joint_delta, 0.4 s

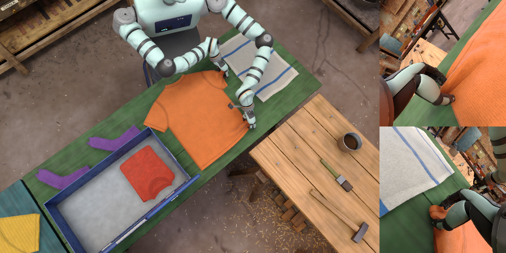R joints 103 -1 -89 96 72 -94 125, 348 219 13, 1 0 -100, 87 50 1, 29, tips 13 19 104, 18 55 106, 3 66 105. L joints 77 56 -68 83 68 -76 92, 672 255 13, 1 0 -100, -96 -29 0, 34, tips 12 -14 104, 17 -61 105, 4 -60 105. Torso joints 158. Base. Camera 1054 -200 1470, -29 10 -95, 27 96 2

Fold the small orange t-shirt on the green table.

R498500499498501503497487t500506500i500490500m500494500 L499498499497500502498488t500494500i500507500m500506500 B500500500
